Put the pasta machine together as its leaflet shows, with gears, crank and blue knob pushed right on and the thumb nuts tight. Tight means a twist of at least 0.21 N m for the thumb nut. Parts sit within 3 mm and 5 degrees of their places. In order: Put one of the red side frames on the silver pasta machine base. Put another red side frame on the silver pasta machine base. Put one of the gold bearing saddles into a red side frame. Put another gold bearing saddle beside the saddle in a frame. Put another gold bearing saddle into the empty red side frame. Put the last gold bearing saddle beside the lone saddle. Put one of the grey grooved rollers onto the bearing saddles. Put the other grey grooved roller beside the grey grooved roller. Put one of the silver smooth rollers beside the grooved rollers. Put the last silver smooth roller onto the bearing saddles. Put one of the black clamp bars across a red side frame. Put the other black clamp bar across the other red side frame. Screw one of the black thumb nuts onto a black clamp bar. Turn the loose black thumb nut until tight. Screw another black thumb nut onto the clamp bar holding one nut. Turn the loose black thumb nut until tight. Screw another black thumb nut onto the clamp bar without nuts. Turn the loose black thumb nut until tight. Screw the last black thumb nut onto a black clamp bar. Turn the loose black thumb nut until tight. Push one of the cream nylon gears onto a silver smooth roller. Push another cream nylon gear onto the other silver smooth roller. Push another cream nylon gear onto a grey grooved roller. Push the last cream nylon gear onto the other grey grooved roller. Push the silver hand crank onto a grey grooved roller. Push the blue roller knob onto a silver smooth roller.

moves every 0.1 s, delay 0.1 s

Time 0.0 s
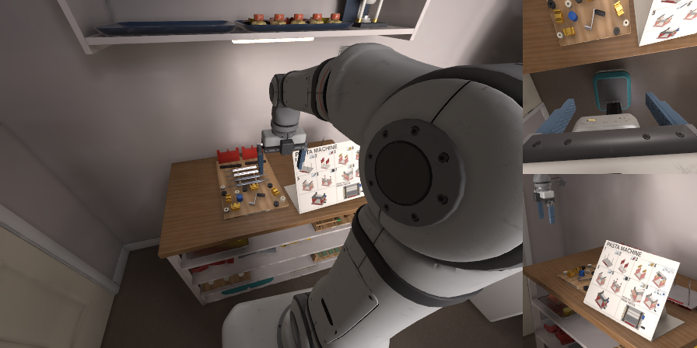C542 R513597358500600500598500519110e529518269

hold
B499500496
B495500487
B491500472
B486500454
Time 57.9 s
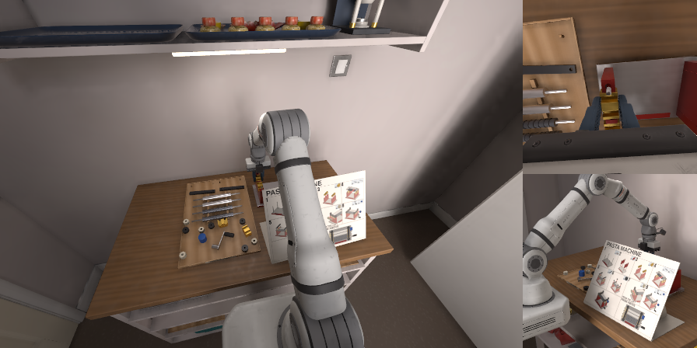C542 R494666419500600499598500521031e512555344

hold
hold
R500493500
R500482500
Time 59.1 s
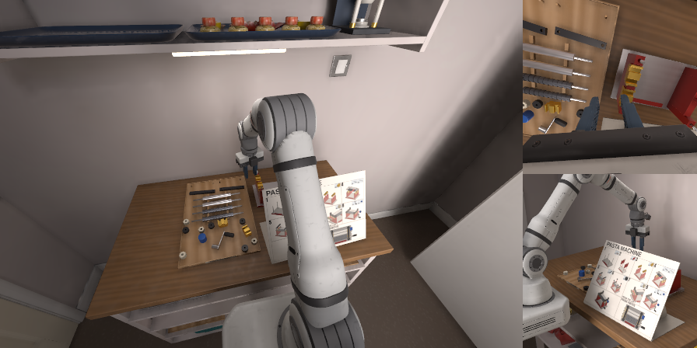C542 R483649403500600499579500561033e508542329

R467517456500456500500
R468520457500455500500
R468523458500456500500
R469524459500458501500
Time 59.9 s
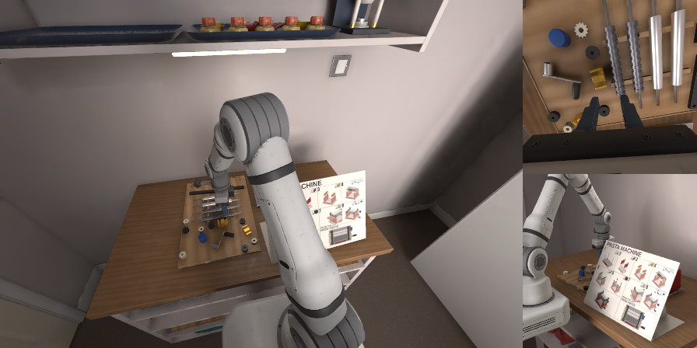C542 R459667372501600499484501599033e496539320

R492519488500490501500
R497509496500496501500
hold
R500500500500500500500
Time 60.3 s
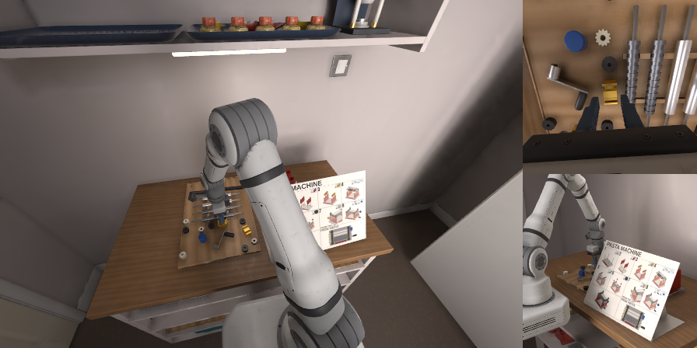C542 R456673367500600500470500595033e491542320

hold
R500505500
R500514500
R500520500
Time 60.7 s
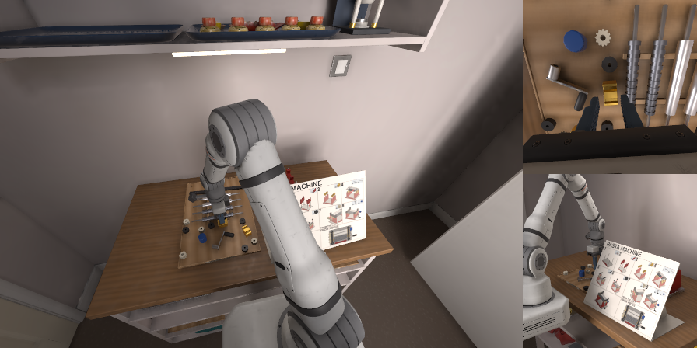C542 R456675367500600500470500595033e490542321

R500521500
R500515500
hold
R500501500
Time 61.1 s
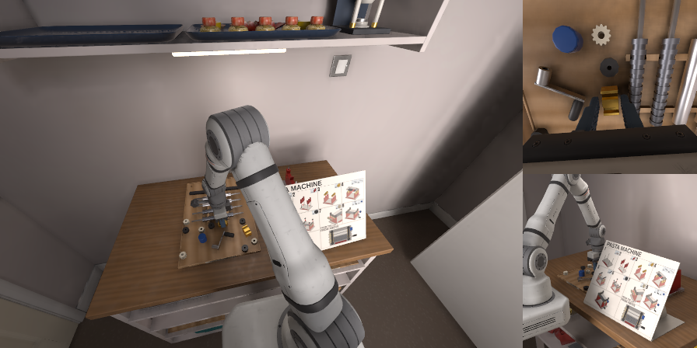C542 R456682367500600500470500596033e488547324

hold
R500500500500500500467
hold
hold
hold
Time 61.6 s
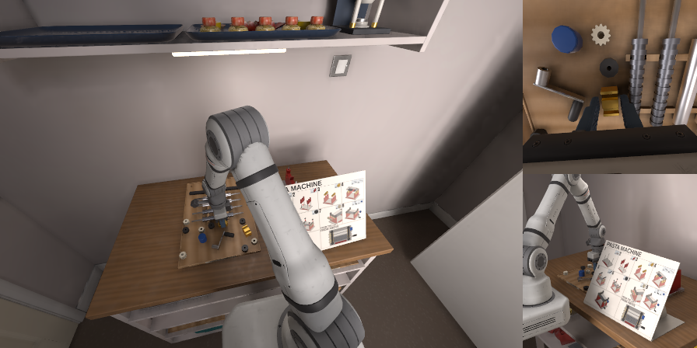C542 R456682367500600500470500596028e488547325

hold
hold
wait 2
R501485500500502500500
R503471502500505500500
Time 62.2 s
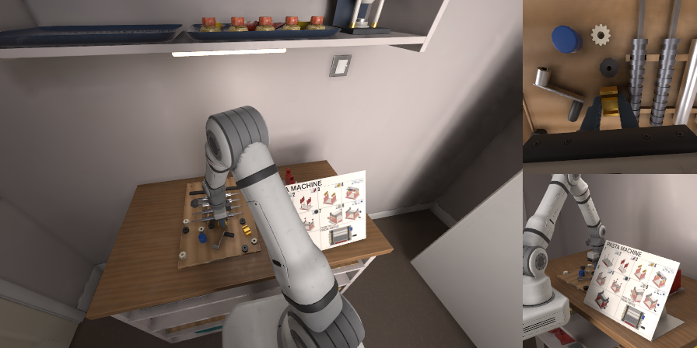C542 R456682367500600500470500596025e488547325

R510457505500510500500
R518453510500514500500
R527454516500519500500
R535459519500522500500
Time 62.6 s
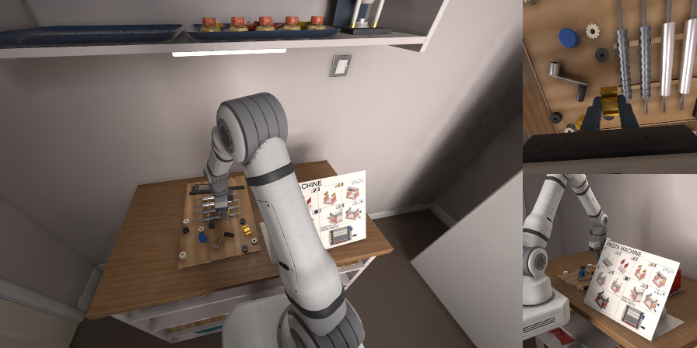C542 R461665370500600500486500599025e495539319

R540465522500524499500
R542469524500526499500
R544475526500528500500
R546479526500529500500
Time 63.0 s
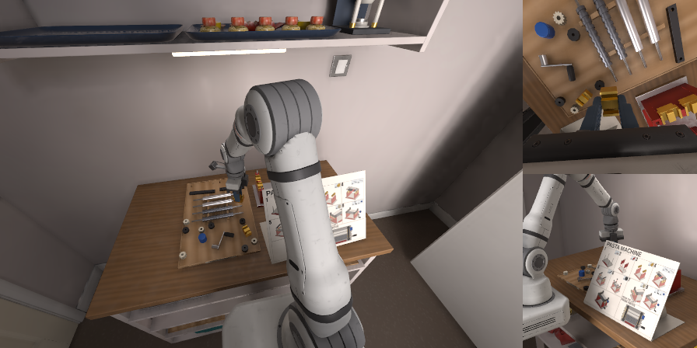C542 R477651380500600500521500598025e506533315

R548482527500529500500
R548485527500530499500
R548488528500530499500
R549491528500529499500
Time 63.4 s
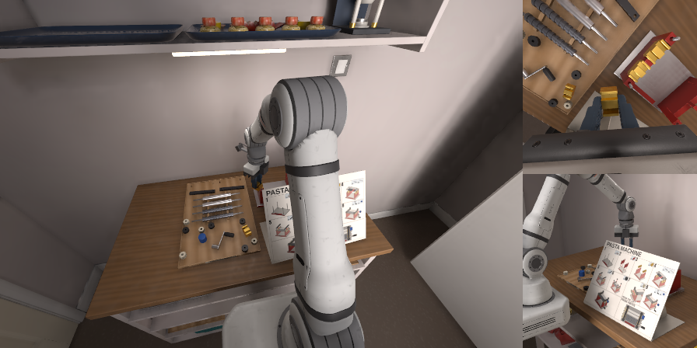C542 R496644391500600499559501581025e515532317

R550494528500528500500
R550497528500527500500
R550500528500526500500
R549503528501524499500
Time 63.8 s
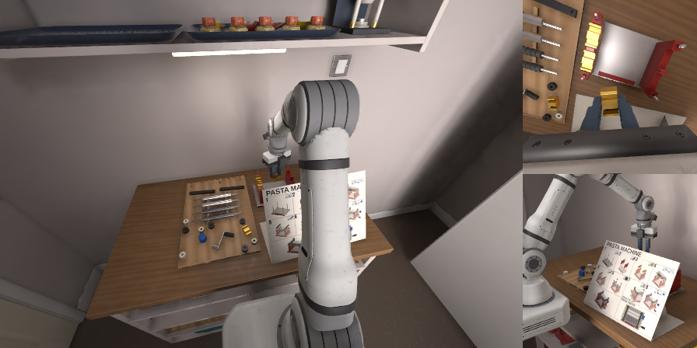C542 R516642402500600499586501552025e523535323

R548508527501521499500
R544513525500518500500
R532521518500512500500
R518527511500507500500
